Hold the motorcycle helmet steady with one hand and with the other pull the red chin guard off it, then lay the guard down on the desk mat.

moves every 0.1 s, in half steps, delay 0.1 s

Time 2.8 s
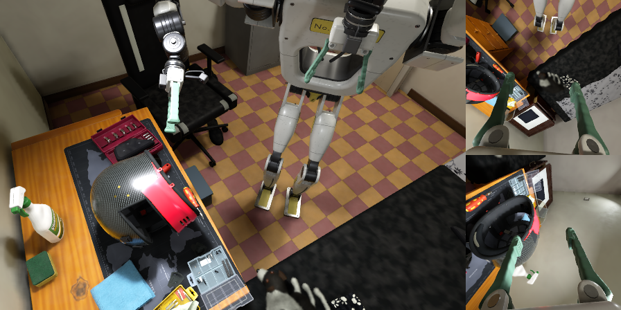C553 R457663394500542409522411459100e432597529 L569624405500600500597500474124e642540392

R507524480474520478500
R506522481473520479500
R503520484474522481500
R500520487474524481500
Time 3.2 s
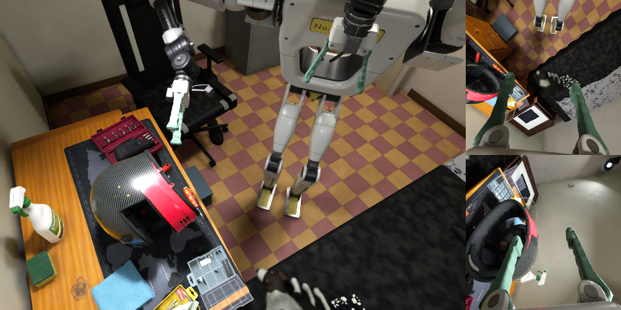C553 R458669390492525404502403475100e427610518 L569624405500600500597500474124e642540392

R496520489473526482500
R494520492476528485500
R488520495478528486500
R487518497479528487500
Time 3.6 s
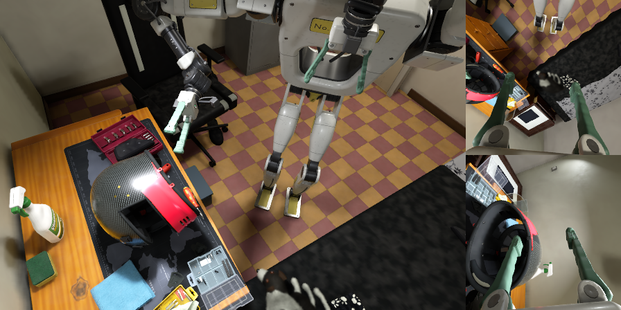C553 R457673388476511404487401493100e427631505 L569624405500600500597500474124e642540392

R489516501484526491500e525598458
R490512502488522492500e527582478
R490512502490518494500e529574496
R490512502491518495500e536578513
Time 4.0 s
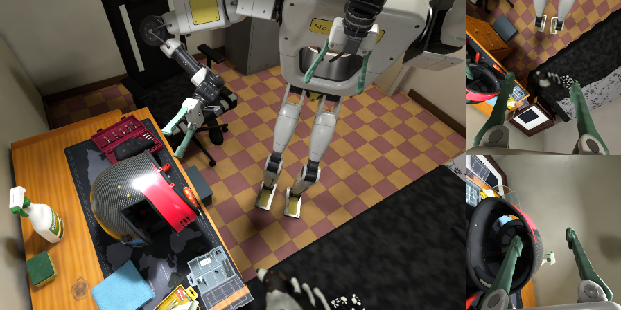C553 R455677389461504408480402504100e432648500 L569624405500600500597500474124e642540392

R488516505494522495500e549590523
R484520507495524493500e560594528
R482526509495526493500e569596527
R481532513497530492500e587606524
